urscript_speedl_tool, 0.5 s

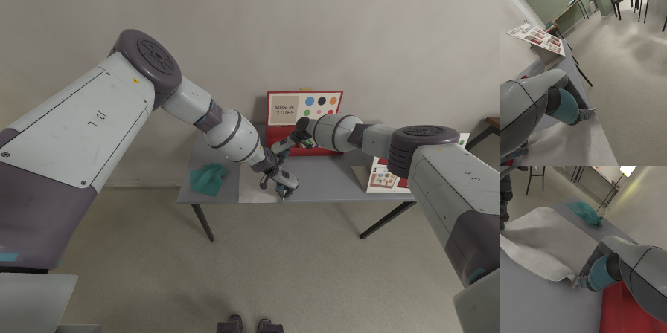R 158 694 658, 1 100 1, -100 1 -1, 0, tips 21 47 154, 25 67 156, 9 55 79. L 165 692 440, 1 100 1, -100 1 -1, 0, tips 21 -49 154, 25 -67 156, 9 -56 79. Base. Head 0 48. Camera 732, 0 74 67, 100 0 0

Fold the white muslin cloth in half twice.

speedl(in_tool([0.000, 0.000, 0.000, 0.00, 0.00, 0.00]), a=5) # right
rq_move(255) # right
set_thumb([0.000, 0.000, 0.000]) # right
set_index([0.000, 0.000, 0.000]) # right
set_middle([0.000, 0.000, 0.000]) # right
speedl(in_tool([0.000, 0.000, 0.000, 0.00, 0.00, 0.00]), a=5) # left
rq_move(255) # left
set_thumb([0.000, 0.000, 0.000]) # left
set_index([0.000, 0.000, 0.000]) # left
set_middle([0.000, 0.000, 0.000]) # left
set_base([0.000, 0.000, 0.000])
set_head([0.00, 0.00])
